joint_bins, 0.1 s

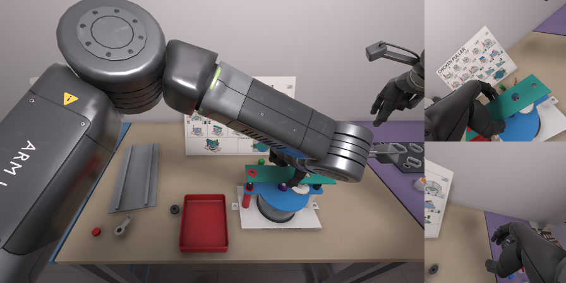R joints 103 63 -78 99 -118 93 -120, 517 -395 284, 4 -3 -100, 86 -50 5, 40, tips 15 20 124, 24 74 126, 6 74 125, -10 40 66, -21 39 59. L joints 121 -14 -107 93 80 -79 113, 397 -163 176, 5 0 -100, -100 -8 -5, 50, tips 14 -15 124, 24 -80 125, 6 -80 125, -10 -43 56, -22 -42 51. Torso joints 326. Base. Camera 86 3 546, 75 7 -66, 8 -100 0

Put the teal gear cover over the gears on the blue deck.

128 128 128 128 128 128 128 106 128 128 128 128 128 128 128 128 128 128 128 128 128 128 128 124 128 130 128 124 124 130 92 128 128 128 128 128 128 128 128 128 128 128 128 128 128 128 128 128 128 128
